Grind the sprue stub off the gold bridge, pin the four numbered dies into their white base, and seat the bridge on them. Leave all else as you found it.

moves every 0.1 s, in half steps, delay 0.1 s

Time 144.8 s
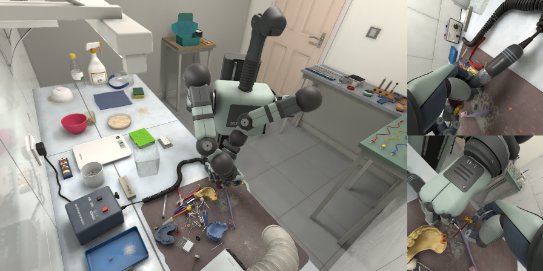C539 R542664381493600499584506554000t516529590i517545592m505538553r492537547e503573417 L532672391516595474588498548000t513464603i519456604m505460603r492464547e600582417

R502498504
hold
hold
hold
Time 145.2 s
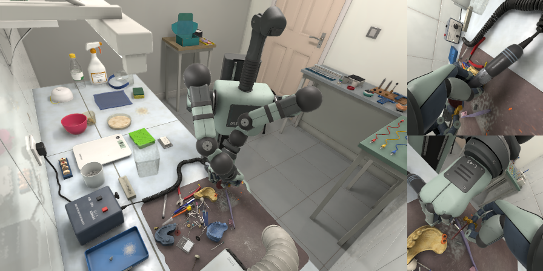C539 R542664382493600499584506554000t516529590i517545592m505538553r492537547e503573417 L532672391516595474588498548000t513464603i519456604m505460603r492464547e600582417

R501498503
hold
hold
R501500503
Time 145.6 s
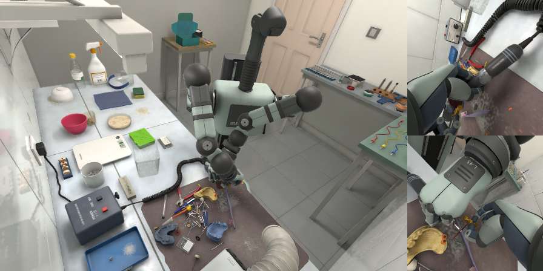C539 R542664382493600499584506554000t516529590i517544592m505538553r492537547e503573417 L532672391516595474588498548000t513464603i519456604m505460603r492464547e600582417

hold
hold
R501498503
hold
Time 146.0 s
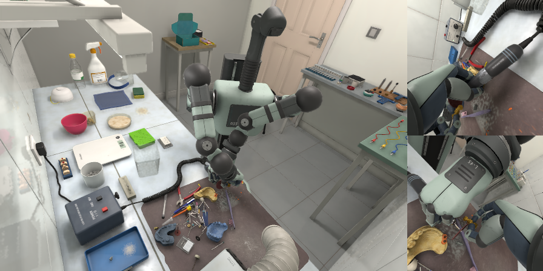C539 R542664382493600499584506554000t516529590i517545592m505538553r492537547e503573417 L532672391516595474588498548000t513464603i519456604m505460603r492464547e600582417

hold
hold
hold
hold
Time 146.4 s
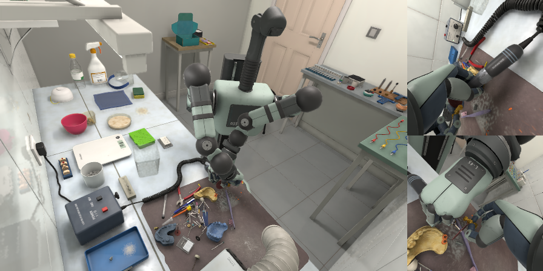C539 R542664382493600499584506554000t516529590i517545592m505538553r492537547e503573417 L532672391516595474588498548000t513464603i519456604m505460603r492464547e600582417

hold
hold
R503498499
hold
